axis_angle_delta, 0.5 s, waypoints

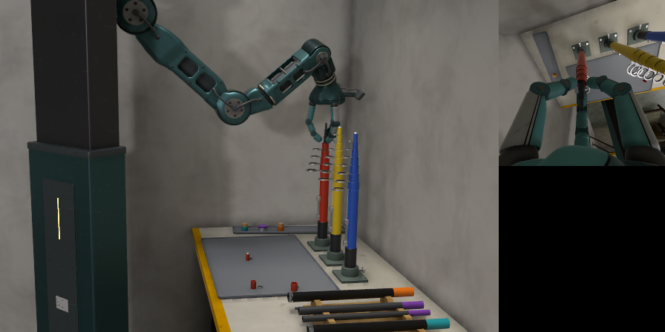R 486 -329 324, 0 0 -100, -100 -2 0, 19, tips 0 -18 153, 15 9 153, -16 9 153. Base. Camera -1062 -1232 548, 79 59 -17, 61 -80 1

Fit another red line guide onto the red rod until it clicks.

position: 0.0 0.0 0.1; gripper: 0.0; thumb: 0.0 0.5 0.0; index: -0.9 -0.5 0.0; middle: 0.9 -0.5 0.0
base: 0.0 0.0 0.0
